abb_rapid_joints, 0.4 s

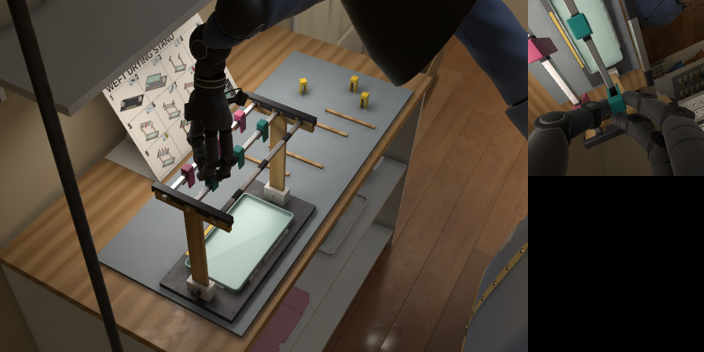R joints 128 19 -108 94 -66 41 27, 744 76 357, -5 25 -97, -82 54 18, 4, tips 0 -17 176, 15 17 179, -15 3 175. Torso joints 628. Base. Camera 248 908 1318, 29 -64 -71, -91 -41 0
MoveAbsJ [127.8,18.7,-107.5,94.3,-66.4,40.8,26.5], vmax, fine, tool0;
g_MoveTo 4.2;
Set_thumb [0.0,-16.8,175.9];
Set_index [15.2,16.8,178.7];
Set_middle [-15.2,3.0,175.4];
Set_torso [627.6];
Set_base [0.0,0.0,0.0];

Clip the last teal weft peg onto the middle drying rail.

MoveAbsJ [127.1,19.0,-107.5,94.9,-66.0,39.9,26.9], vmax, fine, tool0;
g_MoveTo 0.0;
Set_thumb [0.0,-9.6,173.4];
Set_index [15.2,4.1,173.9];
Set_middle [-15.2,3.0,174.4];
